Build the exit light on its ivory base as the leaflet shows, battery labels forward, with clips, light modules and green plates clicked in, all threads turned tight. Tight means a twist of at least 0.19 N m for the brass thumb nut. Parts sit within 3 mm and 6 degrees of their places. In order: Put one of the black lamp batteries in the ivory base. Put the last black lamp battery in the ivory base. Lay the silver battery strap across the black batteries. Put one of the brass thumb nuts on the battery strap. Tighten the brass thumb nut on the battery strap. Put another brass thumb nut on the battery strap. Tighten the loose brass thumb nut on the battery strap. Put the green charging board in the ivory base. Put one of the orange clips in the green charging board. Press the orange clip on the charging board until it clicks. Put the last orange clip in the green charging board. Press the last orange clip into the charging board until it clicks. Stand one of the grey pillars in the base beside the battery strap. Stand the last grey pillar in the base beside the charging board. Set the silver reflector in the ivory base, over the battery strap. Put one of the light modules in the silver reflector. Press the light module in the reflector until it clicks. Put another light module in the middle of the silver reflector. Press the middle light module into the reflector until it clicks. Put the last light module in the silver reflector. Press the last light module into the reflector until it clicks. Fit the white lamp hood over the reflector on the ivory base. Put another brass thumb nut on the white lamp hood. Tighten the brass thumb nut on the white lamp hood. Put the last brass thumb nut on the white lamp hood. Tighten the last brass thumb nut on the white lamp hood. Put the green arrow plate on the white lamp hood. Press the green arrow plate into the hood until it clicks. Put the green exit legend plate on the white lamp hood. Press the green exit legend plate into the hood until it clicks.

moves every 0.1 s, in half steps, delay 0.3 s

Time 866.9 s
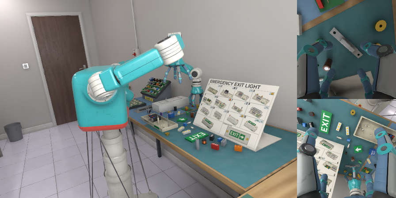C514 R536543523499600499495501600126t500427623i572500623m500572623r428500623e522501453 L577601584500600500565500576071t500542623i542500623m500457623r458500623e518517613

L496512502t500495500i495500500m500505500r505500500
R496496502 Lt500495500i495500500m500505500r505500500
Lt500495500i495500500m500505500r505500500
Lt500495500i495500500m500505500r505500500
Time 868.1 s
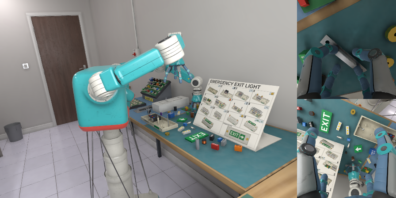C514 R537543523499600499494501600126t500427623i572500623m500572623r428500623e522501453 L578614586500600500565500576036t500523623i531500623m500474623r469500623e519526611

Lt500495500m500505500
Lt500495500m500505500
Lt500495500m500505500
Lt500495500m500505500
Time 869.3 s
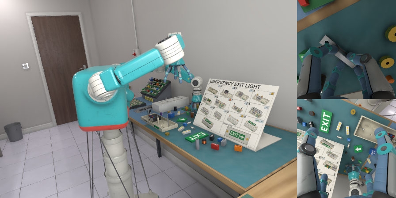C514 R537543523499600499494501600126t500427623i572500623m500572623r428500623e522501453 L578614586500600500565500576008t500509623i530500623m500488623r471500623e519525612

L400446505500506500500
L384466504500506500500
L380476501500508500500e460428536
L388478499499508503500
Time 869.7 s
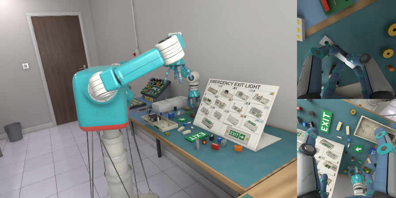C514 R537543523499600499494501600126t500427623i572500623m500572623r428500623e522501453 L570603586500600500567500574006t500508623i529500622m500489623r471500622e516513618

R497496499 L414480498e473466527
L445484498e482488527
L473492500500502500500e492500515
hold
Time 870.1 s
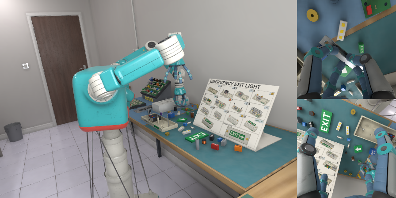C514 R537543523499600499494501600126t500427623i572500623m500572623r428500623e522501453 L546597586500600500571500571006t500508623i529500622m500489623r471500622e507497627

hold
hold
B499500499
B491500495
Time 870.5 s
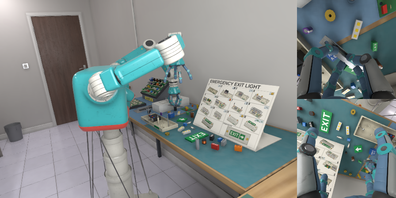C514 R537543523499600499494501600126t500427623i572500623m500572623r428500623e522501453 L539596586500600500571500570006t500508623i529500622m500489623r471500622e504495630

B477500487
B463501476
B454502467
B448501464
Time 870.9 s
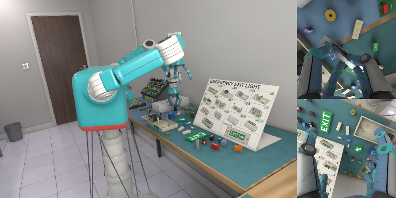C514 R536543523499600499494501600126t500427623i572500623m500572623r428500623e521501453 L538596586500600500571500570006t500508623i529500622m500489623r471500622e503496630

R500500500 L500498500 B449500464
R497498499 B456500465
B467499468
B482498475
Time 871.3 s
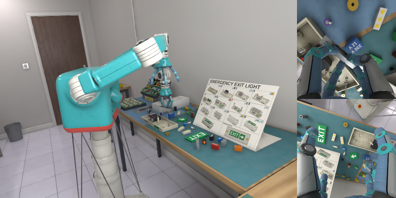C514 R516543517499600500500500600126t500427623i572500623m500572623r428500623e497501448 L521596580500600500575500566006t500508623i529500622m500489623r471500622e490495626

hold
R507500501 L504500500
hold
hold
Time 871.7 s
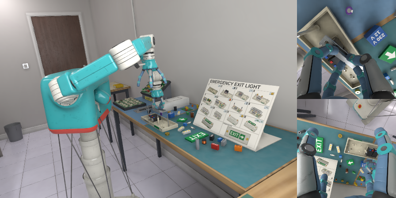C514 R500543512500600499506501600126t500427623i572500623m500572623r428500623e479501444 L509595574501600500579500561006t500508623i529500622m500489623r471500622e481496622

hold
hold
hold
hold
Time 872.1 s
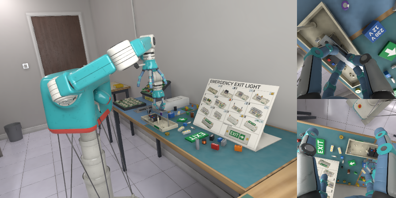C514 R500543511499600499507501600126t500427623i572500623m500572623r428500623e477501443 L510595573500600500580500560006t500508623i529500622m500489623r471500622e482495621

L486496498500504500500 B500500500
L473498495500510500500
L459502493500516500500
L455506491500520500500
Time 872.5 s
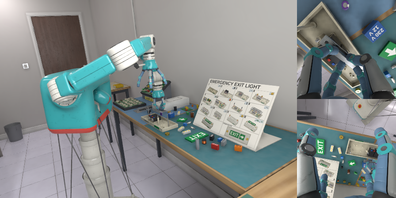C514 R501543510499600499507501600126t500427623i572500623m500572623r428500623e477501443 L510596573500600500580500560006t500508623i529500622m500489623r471500622e482496621

L465512493500518500500
L478514495500512500500
L488510499500506500500
hold
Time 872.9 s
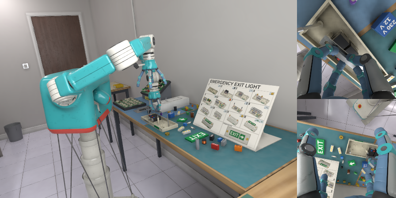C514 R500543510499600499507501600126t500427623i572500623m500572623r428500623e477501443 L503597571500600500586500551006t500508623i529500622m500489623r471500622e482494621

hold
hold
L500498500
L503504501500502500500
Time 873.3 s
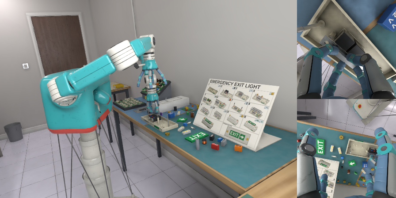C514 R501543510499600499507501600126t500427623i572500623m500572623r428500623e477501443 L500599571500600500589500546006t500508623i529500622m500489623r471500622e483495620

L501508502
L501508502
L500506500t500485491i477500490m500523484r523500490
L498506501
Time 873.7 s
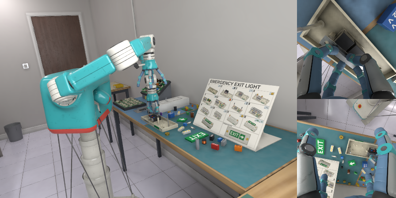C514 R501543510499600499507501600126t500427623i572500623m500572623r428500623e477501443 L500600571500600500589500545006t500508623i529500622m500489623r471500622e483496620

L498506501
L498506501
L497508499
L497508499
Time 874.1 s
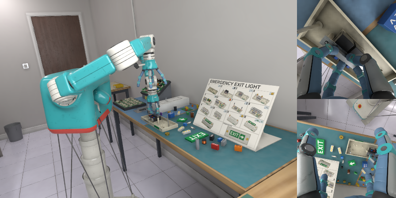C514 R501543510499600499507501600126t500427623i572500623m500572623r428500623e477501443 L501602571500600500589500545006t500508623i529500622m500489623r471500622e484497619

L498506501e504512507
hold
hold
hold
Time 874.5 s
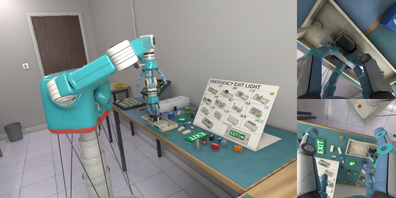C514 R501543510499600499507501600126t500427623i572500623m500572623r428500623e477501443 L501604571500600500589500545006t500508623i529500622m500489623r471500622e485498619

Lt500487492i480500492m499520487r520500492
Lt500495497i491500497m500509495r509500497
Lt500501500i501500500m500499500r499500500
Lt500502500i502500500m500498500r498500500
Lt500503500i503500500m500497500r497500500
L498496501t500503500i503500500m500497500r496500500
L498484501t500517500i510500500m500485500r489500500
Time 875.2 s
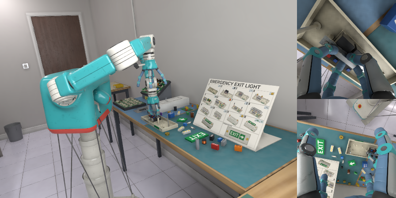C514 R501543510499600499507501600126t500427623i572500623m500572623r428500623e477501443 L501605571500600500589500545009t500510623i531500622m500488623r470500622e485500620

L499466498t500524500i517500500m500478500r481500500
L499446498t500520500i513500501r487500501
L498436501i506500500m500488500r495500500
L498444501i499500500r502500500
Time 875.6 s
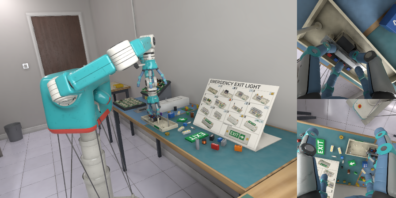C514 R501543510499600499507501600126t500427623i572500623m500572623r428500623e477501443 L501603571500600500589500545028t500521623i537500623m500479623r463500622e484499620

L497462499i495500500r505500500
L497480499i494500500r507500500
Li493500500r507500500
Li494500500
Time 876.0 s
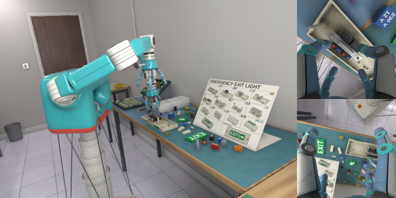C514 R501543510499600499507501600126t500427623i572500623m500572623r428500623e477501443 L501591571500600500589500545059t500536623i545500623m500464623r456500623e479492624

Lr503500500
Lt500501500
Lt500506502i507500501m500495502r492500502
Lt500517503i525500501m500483503r473500501
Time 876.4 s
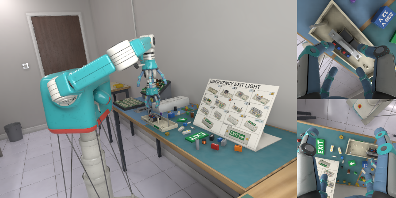C514 R501543510499600499507501600126t500427623i572500623m500572623r428500623e477501443 L500590571500600500589500545059t500536623i538500623m500463623r462500623e479492624

Lt500528501i545500494m500472501r460500496
Lt500526499i550500484m500470498r454500486
Lt500519497i534500485r470500488
L500496500i516500490r482500489
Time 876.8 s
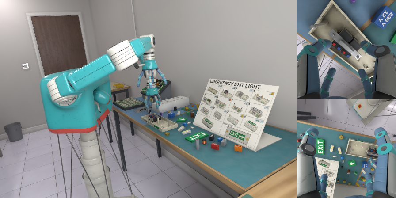C514 R501543510499600499507501600126t500427623i572500623m500572623r428500623e477501443 L501590571500600500589500545082t500548626i553500625m500453626r446500625e479492624

Li506500495r491500493
Lr494500495
R498498496 L499496498t500496500m500504500
R495498480500502500500 L502494481500498500500t500488500m500512500
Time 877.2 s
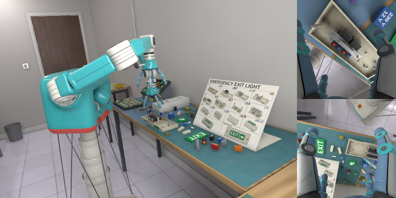C514 R501543510499600499507501600126t500427623i572500623m500572623r428500623e477501443 L501590571500600500589500545126t500572624i594500611m500428623r408500612e479492624

R490496458500506500500 L507492461500494500500t500488500m500512500
R484496426500512500500 L514488433500488500500t500490499m500511499
R480496401500518500500 L518482411500482500500t500494500m500511500
R477496384500526500500 L522480395500474500500t500495500m500511500e520498405
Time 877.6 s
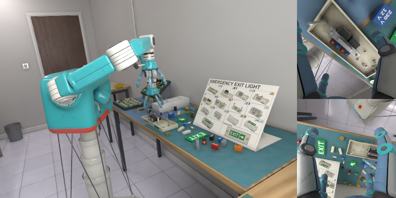C514 R500543508499600499509501600126t500427623i572500623m500572623r428500623e477501442 L501589568500600500589500546114t500564624i596500609m500436624r404500609e480492623

R473496377500530500500 L525480387499470498500t500495500m500512500
R472496375500532500500e428502399 L525484383499468498500t500494500m500511500
R475496376500532500500e418500406 L526490385500466500500t500492500m500512500
R476496378500534500500 L526504385500466500500t500492500m500512500
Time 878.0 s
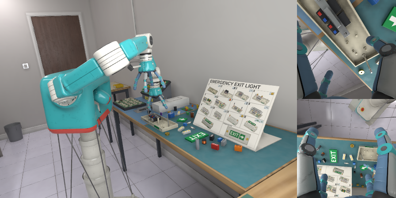C514 R496543486500600500524500597126t500427623i572500623m500572623r428500623e470502423 L506586548499600500580500559092t500555623i596500609m500449623r404500609e484492607

R475496376500534500500 L523520388499468498500t500492500m500506500
R475496376500532500500 L520544410499474498500t500493500m500505500
R476494378500530500500 L515560435499480498500t500489500m500504500
R477496384498526501500 L507558465499486498500t500498499m500505499
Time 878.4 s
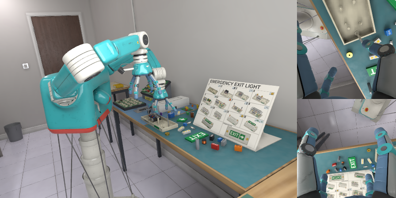C514 R492542458500600500548500588126t500427623i572500623m500572623r428500623e453503402 L512586523499600500563500578070t500546623i596500609m500463623r404500609e487497584

R478496397498520501500 L503540487499492498500t500493498i497500502m500514496r503500502
R482496422500512500500 L502520499t500497500i501500500m500501500r499500500
R489496450500506500500 Lt500492499i499500501m500507498r501500501
R495496476 Lt500499501i502500499m500494502r498500499
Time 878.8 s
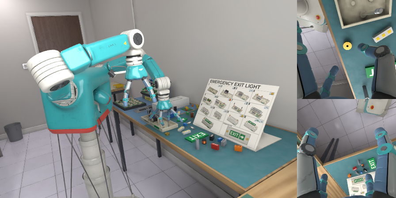C514 R487542430500600500567500575126t500427623i572500623m500572623r428500623e429505388 L515599511500600500551500586053t500537623i595500609m500470622r405500609e487511568

L498498501t500499500m500495501
R498498501 Lt500501501
hold
hold
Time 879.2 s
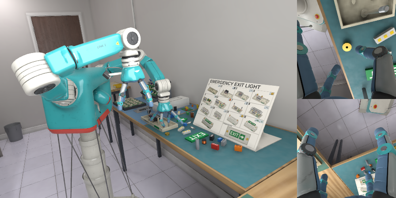C514 R485542423500600500569500573126t500427623i572500623m500572623r428500623e425505387 L515600511500600500551500586047t500532623i596500609m500472622r404500609e487512568

hold
R498496501
R498494501
hold
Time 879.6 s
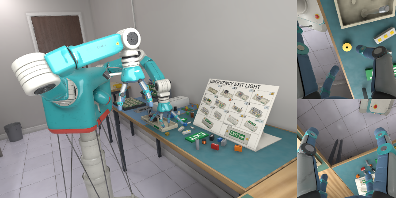C514 R485542423500600500569500573126t500427623i572500623m500572623r428500623e425506387 L515600511500600500551500586052t500533623i596500608m500468623r404500608e487512568

hold
hold
L498514501t500495500m500504500
L499534503
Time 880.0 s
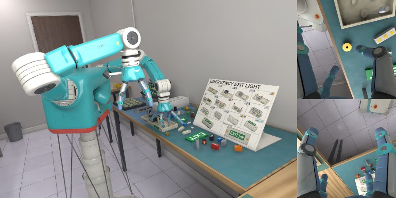C514 R485542423500600500569500573126t500427623i572500623m500572623r428500623e425505387 L515600511500600500551500586052t500533623i596500608m500468623r404500608e487512568

L501552502t500495500m500504500
L500558500t500495500m500504500
L498546501t500495500m500504500
L498528501t500495500m500504500
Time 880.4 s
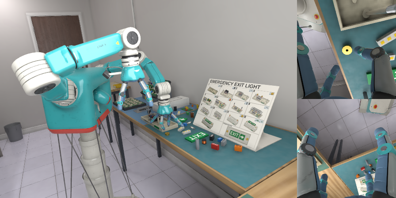C514 R485542423500600500569500573126t500427623i572500623m500572623r428500623e425505387 L515605511500600500551500586044t500529623i596500608m500471623r404500608e488514568

L500512500t500495500m500504500
Lt500495500m500504500
Lt500495500m500504500
Lt500495500m500505500
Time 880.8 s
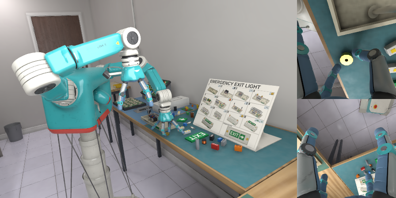C514 R485542423500600500569500573126t500427623i572500623m500572623r428500623e425505387 L516615511500600500551500586034t500523623i596500608m500475623r404500608e488521566

Lt500495500m500505500
Lt500495500m500505500
Lt500498499m500502499
Lt500493496i499500501m500510495r501500501
